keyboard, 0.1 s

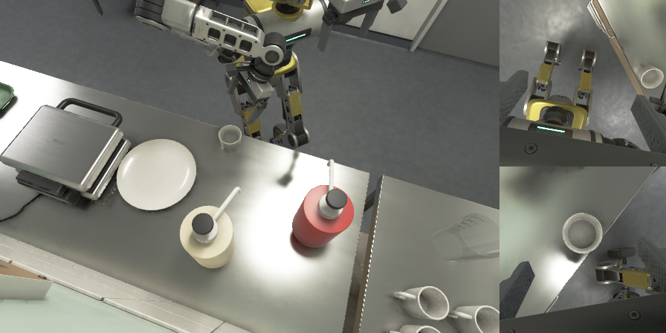R -13 694 544, -38 92 -10, -51 -12 85, 110. L 235 481 583, 0 100 0, -90 0 -44, 110. Camera 1758, 2 90 44, 100 -2 0

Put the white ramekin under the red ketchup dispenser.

R> d1 f11 s1 k1 e4 j1
